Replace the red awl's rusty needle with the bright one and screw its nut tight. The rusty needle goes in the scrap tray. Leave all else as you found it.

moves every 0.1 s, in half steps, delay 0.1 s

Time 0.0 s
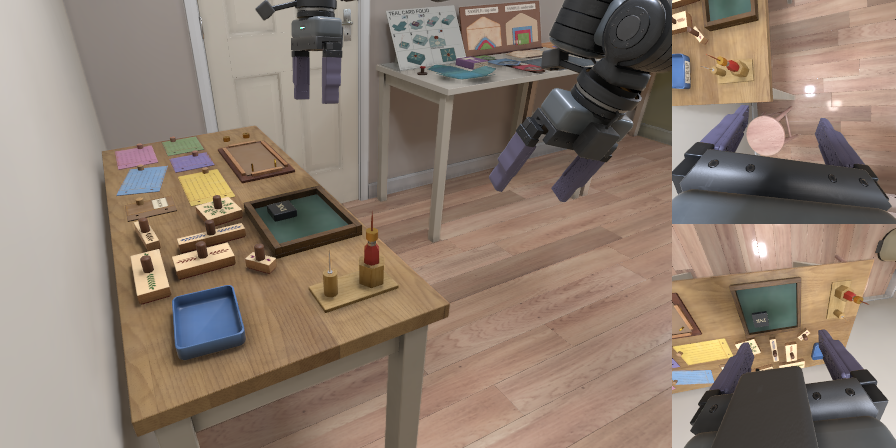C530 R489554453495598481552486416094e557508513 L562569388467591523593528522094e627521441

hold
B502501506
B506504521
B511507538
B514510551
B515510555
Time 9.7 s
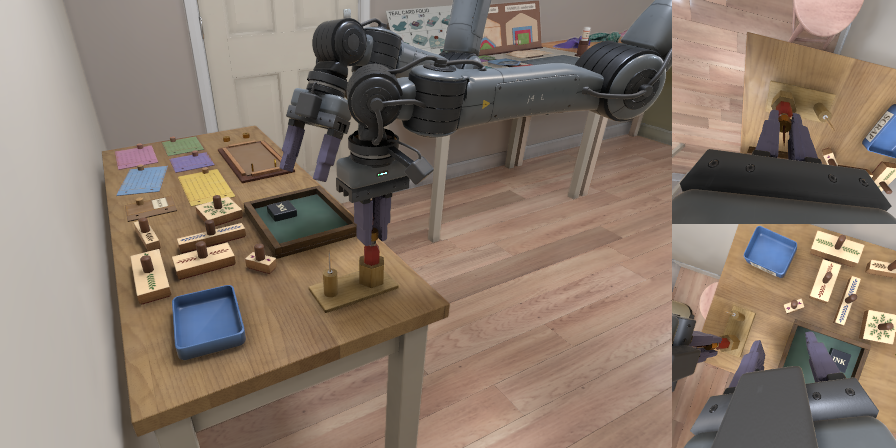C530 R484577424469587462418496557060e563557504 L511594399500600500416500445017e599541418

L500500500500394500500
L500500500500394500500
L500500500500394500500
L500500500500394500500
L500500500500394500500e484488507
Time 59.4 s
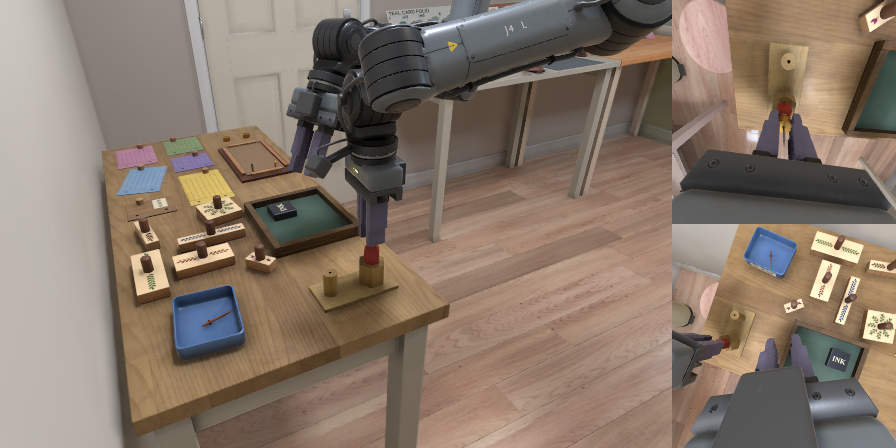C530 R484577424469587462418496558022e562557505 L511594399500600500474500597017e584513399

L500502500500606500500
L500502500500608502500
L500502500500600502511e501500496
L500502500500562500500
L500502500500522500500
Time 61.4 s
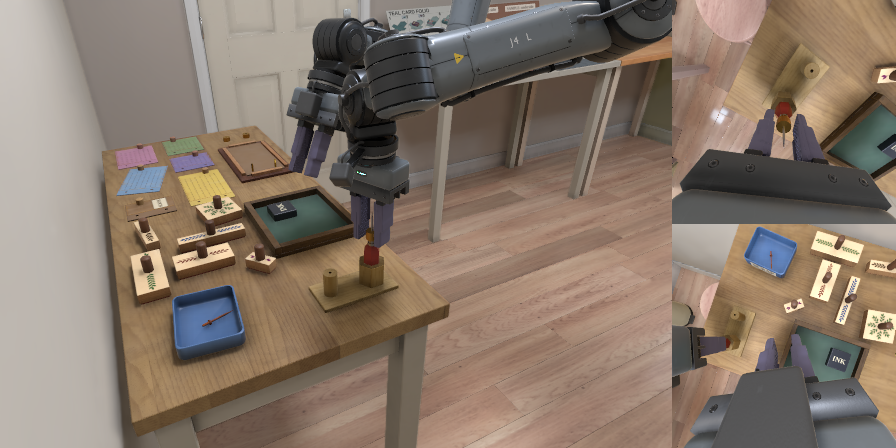C530 R484577424469587462418496558022e562557505 L511594399500600500418500557028e585517400

L500500500500392500500e512526511
L500500500500392500500
L502502500500392500500
L500500500500392500500
L500500500500392500500
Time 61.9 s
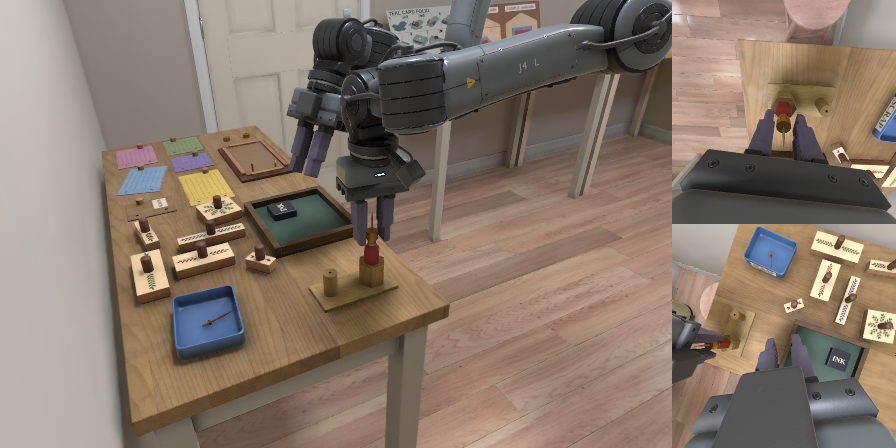C530 R484577424469587462418496558022e562557505 L511594399500600500409500458028e588523403

L500500500500392500500
L500502500500392500472
L500500500500392500500
L500500500500400500500
L500500500498438500500
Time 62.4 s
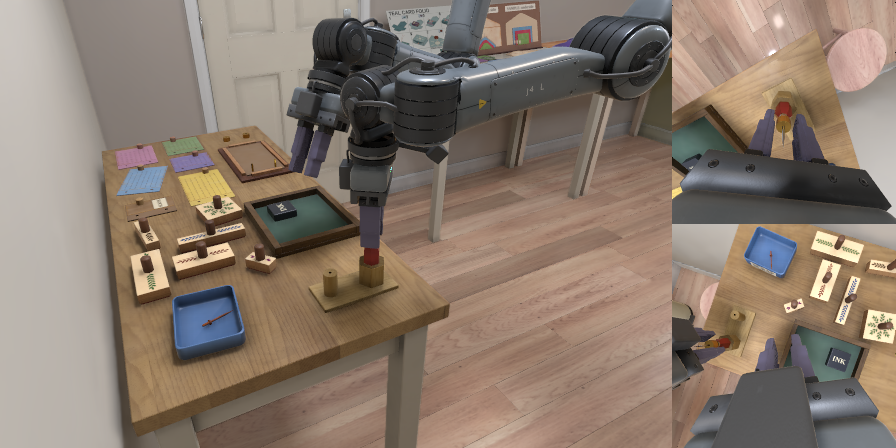C530 R484577424469587462418496558022e562557505 L511594399500600500490500400021e593532410

hold
L500502500500498500500
hold
hold
L500502500500546500500
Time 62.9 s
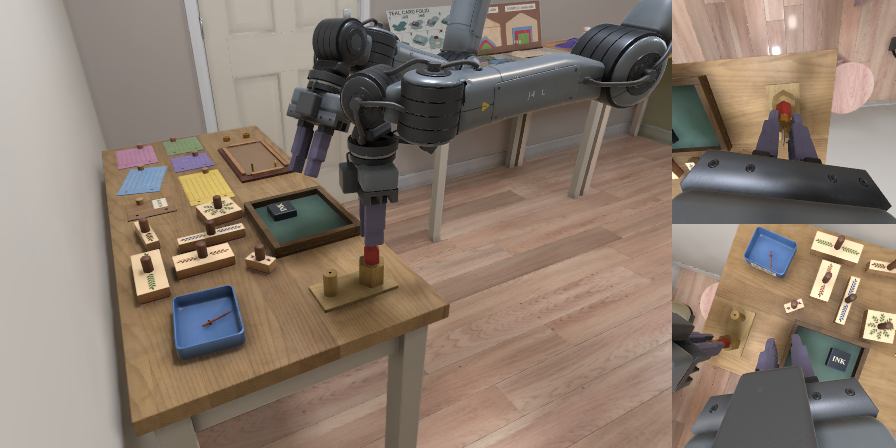C530 R484577424469587462418496558022e562557505 L511594399500600500518500402018e594534412

L500500500500592500500
L500500500500606500500
L500500500500606500500
L500500500500608500500
L500500500500606500500
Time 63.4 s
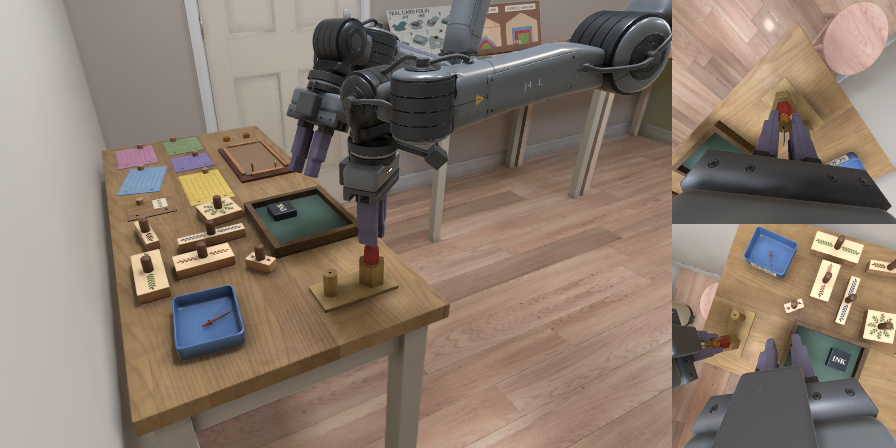C530 R484577424469587462418496558022e562557505 L511594399500600500447500415018e591528407

L500500500500606500500
L500500500500606500500
L500500500500606500500
L500500500500606502500
L500500500500606502500
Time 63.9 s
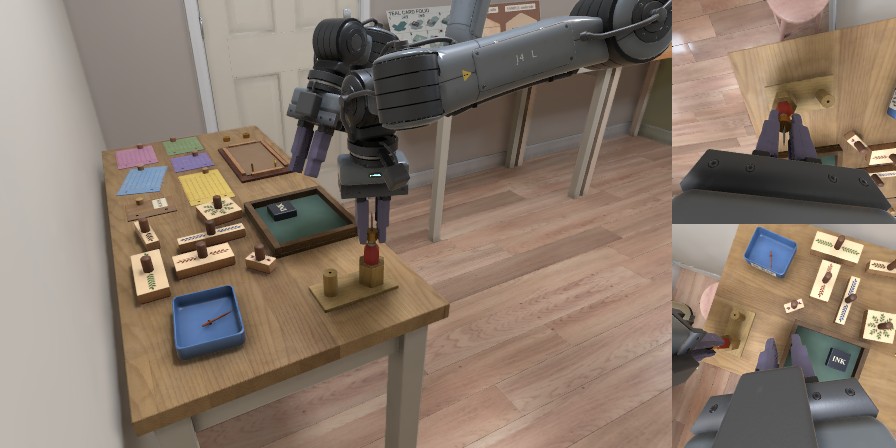C530 R484577424469587462418496558022e562557505 L511594399500600500400500501018e586519401

L498500500498606500500
L500500500500606500500
L500500500500598500500
L500500500500562500500
hold
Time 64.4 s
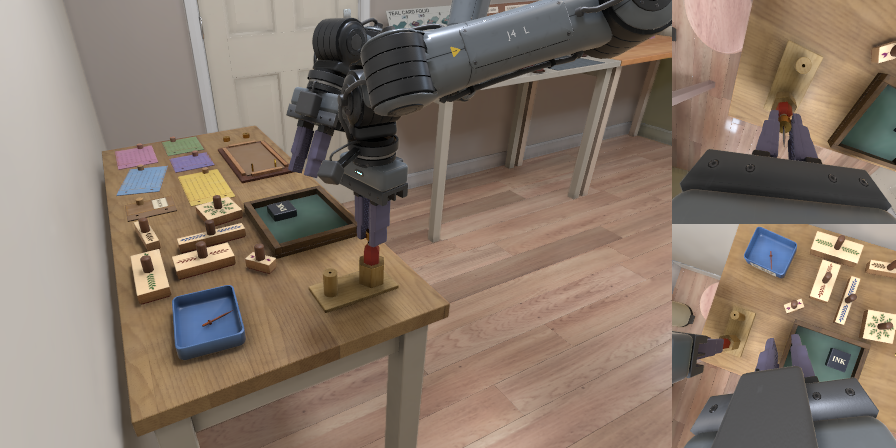C530 R484577424469587462418496558022e562557505 L511594399500600500446500584018e584514400

hold
hold
L500500500500546500500
L500500500500592500500
L500500500500606500500
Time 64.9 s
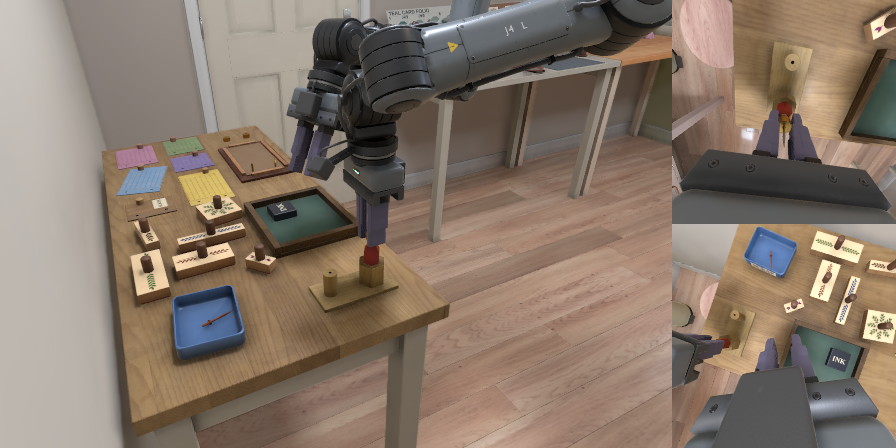C530 R484577424469587462418496558022e562557505 L511594399500600500466500594017e584513399

L500500500500608500500e498496498
L500500500500608500500
L502500500500600500500
L500500498500564500500
hold
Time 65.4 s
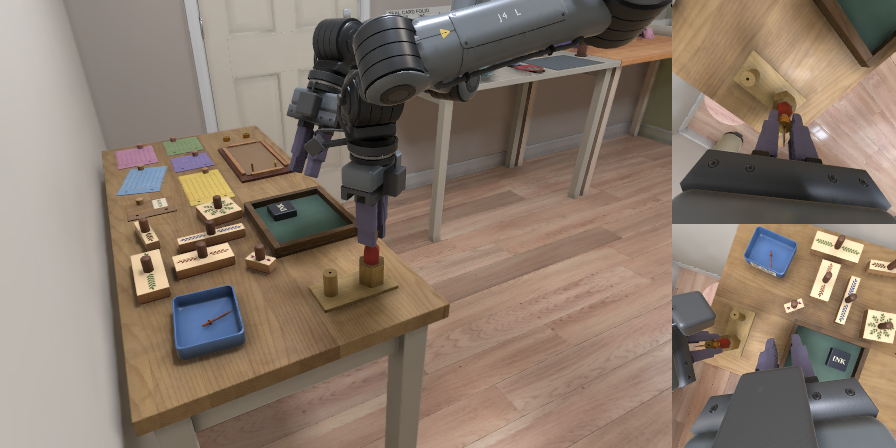C530 R484577424469587462418496558022e562558505 L511594399500600500560500580018e583511399

hold
hold
L500500500500500500523
hold
hold
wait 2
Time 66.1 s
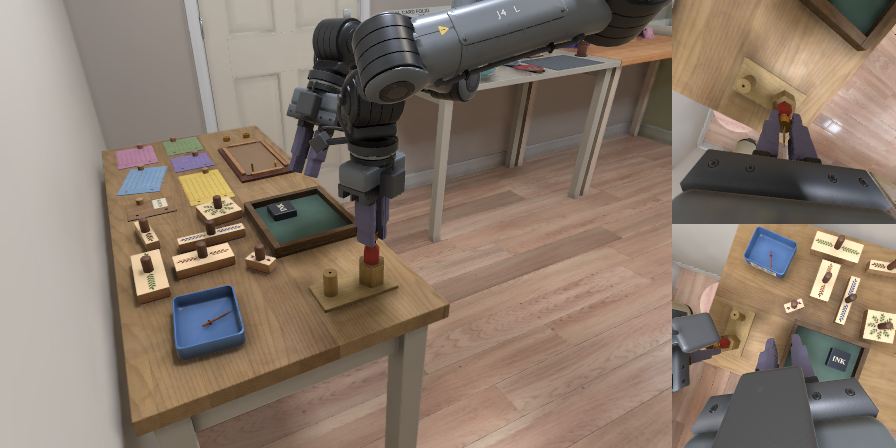C530 R484577424469587462418496558022e562558505 L511594399500600500568500574023e583510399

hold
hold
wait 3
R500496500 L500496500
R500486500e498484502 L500484500e500484500
R498470500e500466502 L500468500e500468500
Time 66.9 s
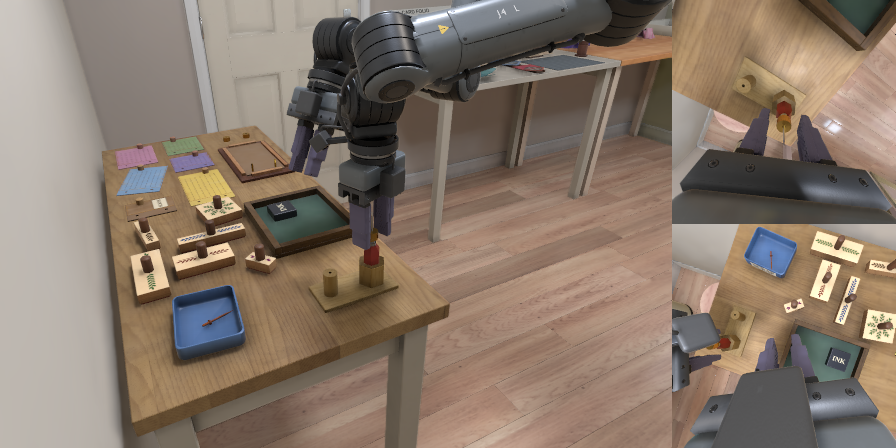C530 R484576424469587462418496558022e562558505 L511593399500600500568500574040e583510399

R498456500e500456500 L498456500e500458500
R500448500e498456498 L500450500e500456498
R500450500e498458500 L500450500e500456498
R500456500e498460500 L500454500e500458498
R500462500e500460500 L500462500e500460500
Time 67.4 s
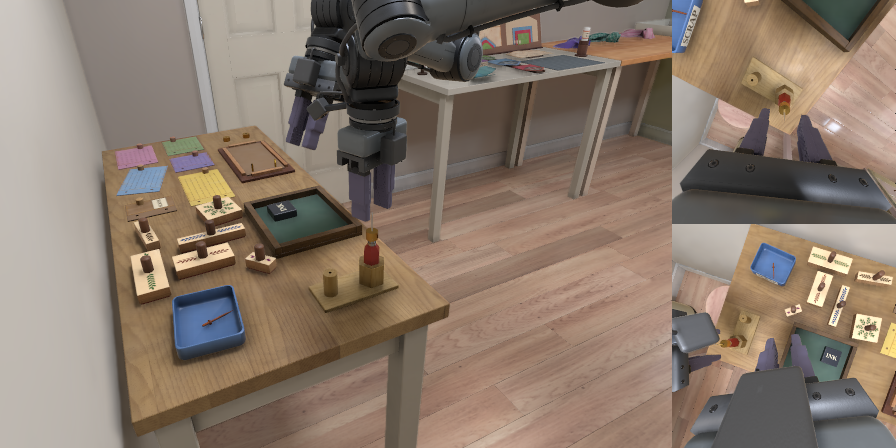C530 R484563424469587462418496558022e562547505 L511580399500600500568500574040e583499399

R500460500e500460500 L500462500e500460500
R500460500e500460500 L500462500e500460500
R500464500e500460500 L500462500e500460500
R500472500e504460503 L500472500e500462502
R500486500e504474503 L500486500e499478504
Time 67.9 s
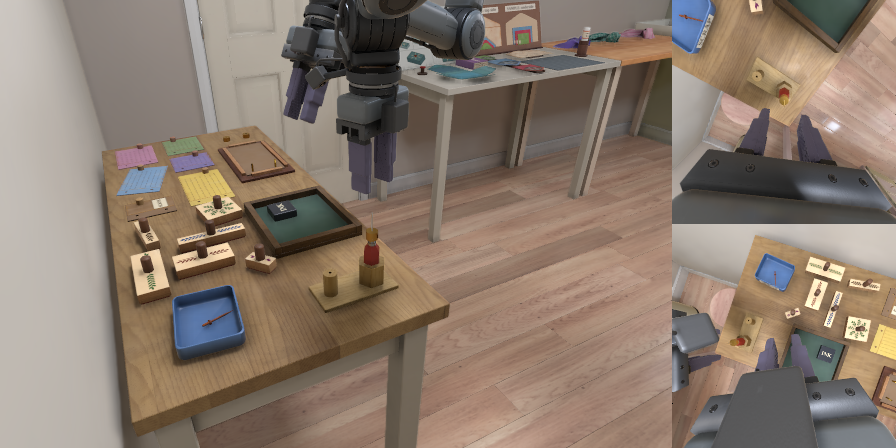C530 R484553424469587462418496558022e562536505 L511570399500600500568500574040e583488398

Re502492500 Le500494502
hold
hold
hold
hold
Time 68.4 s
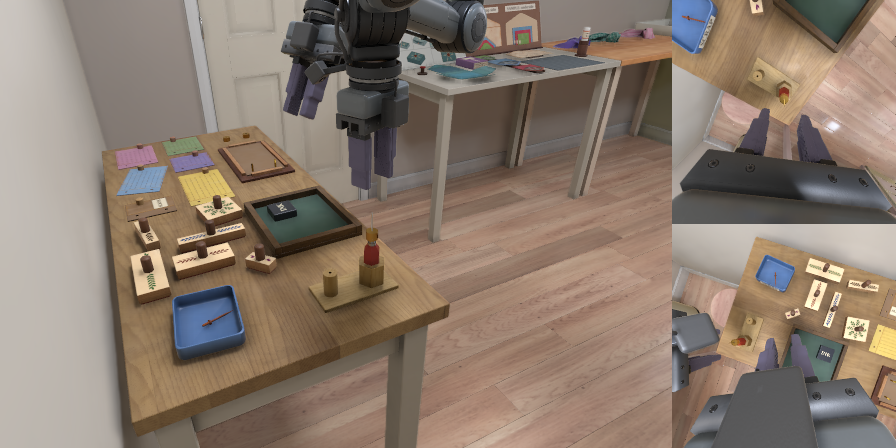C530 R484552424469587462418496558022e562532505 L511569399500600500568500574040e583485399

hold
hold
hold
hold
hold
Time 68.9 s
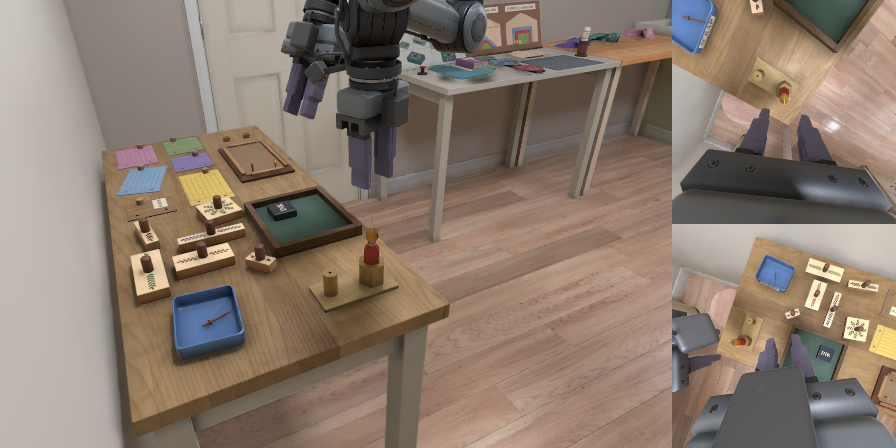C530 R484552424469587462418496558022e562532505 L511569399500600500568500574040e583485399

hold
hold
hold
hold
hold
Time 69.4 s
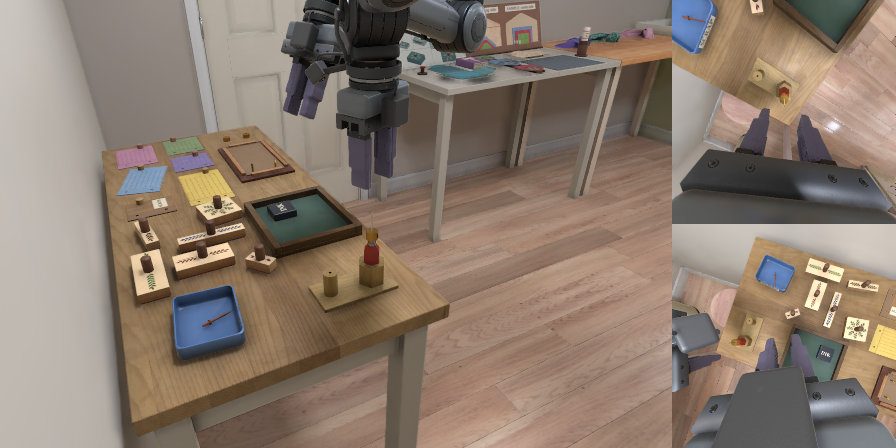C530 R484552424469587462418496558022e562532505 L511569399500600500568500574040e583485399

done
